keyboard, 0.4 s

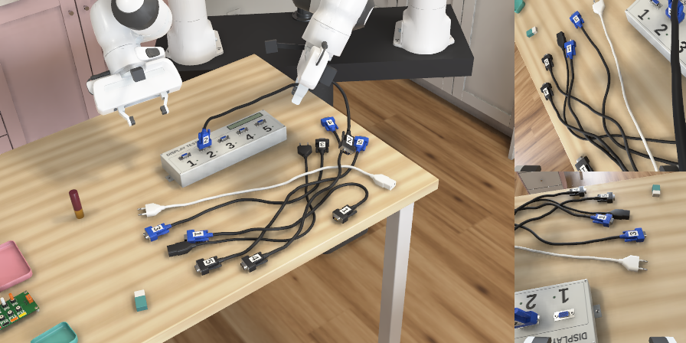R -305 894 1337, 34 66 -67, -91 5 -41, 66. L 33 820 1274, -48 81 -33, 1 39 92, 80. Camera 1852, -4 63 78, 100 6 0

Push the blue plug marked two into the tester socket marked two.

L> d3 r2 s1 e1 l1
